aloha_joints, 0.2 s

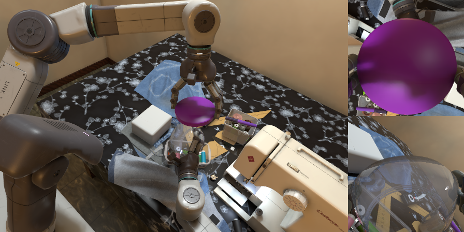R joints 84 51 -90 129 -24 -38 130, 622 12 141, 75 65 -10, 47 -42 77, 107, tips 0 -64 146, 12 60 147, -12 61 147. L joints 155 15 -118 66 -31 92 152, 601 -12 333, -13 -24 -96, -33 93 -18, 110, tips 0 65 146, 12 -63 147, -12 -62 147. Torso joints 87. Camera 190 -212 770, 57 37 -73, 63 -77 10
[2.705, 0.262, -2.066, 1.145, -0.544, 1.609, 2.649, 0.87, 0.000, 0.065, 0.146, 0.012, -0.063, 0.147, -0.012, -0.062, 0.147, 1.458, 0.891, -1.563, 2.252, -0.420, -0.666, 2.267, 0.85, 0.000, -0.064, 0.146, 0.012, 0.060, 0.147, -0.012, 0.061, 0.147, 0.087]

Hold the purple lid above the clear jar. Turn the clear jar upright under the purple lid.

[2.705, 0.262, -2.066, 1.145, -0.544, 1.609, 2.649, 0.75, 0.000, 0.038, 0.148, 0.012, -0.040, 0.149, -0.012, -0.041, 0.149, 1.589, 0.900, -1.685, 2.247, -0.463, -0.682, 2.001, 0.73, 0.000, -0.040, 0.148, 0.012, 0.040, 0.148, -0.012, 0.039, 0.148, 0.087]
